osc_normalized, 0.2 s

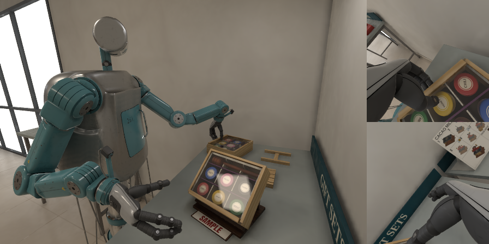R 349 -387 208, 90 41 -17, 35 -90 -27, 96, tips 15 -12 123, 21 106 124, 4 106 125. L 512 415 72, 26 -12 -96, 71 -65 28, 26, tips 15 -27 124, 21 -67 125, 5 -67 125. Base. Camera 438 -752 499, -13 96 -26, 99 12 -5

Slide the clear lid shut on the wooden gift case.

[0.000, 0.000, 0.000, 0.000, 0.000, 0.000, -1.00, 0.000, 0.000, 0.000, 0.000, 0.000, 0.000, 0.000, 0.000, 0.000, -0.007, 0.017, 0.054, -0.005, -0.009, -0.001, -0.11, 0.000, 0.071, 0.000, 0.000, -0.080, -0.001, 0.000, -0.073, 0.000, 0.000, 0.000, 0.000]
